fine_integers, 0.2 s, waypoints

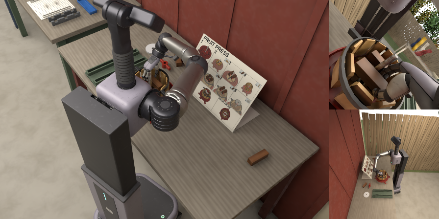R 365 161 135, -4 -3 -100, -97 24 3, 35, tips 12 15 104, 20 63 105, 5 63 105, -8 34 55. Base. Camera -487 -600 1245, 50 40 -77, 62 -78 0
36528,16091,13481,19060,-24317,14,3521,1245,1539,10402,2025,6334,10537,526,6307,10517,-818,3412,5501,0,0,0

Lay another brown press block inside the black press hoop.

36564,16153,16819,19059,-24317,17,4076,1245,1139,10402,2025,6734,10537,526,6807,10517,-821,3412,5520,-1,10,1
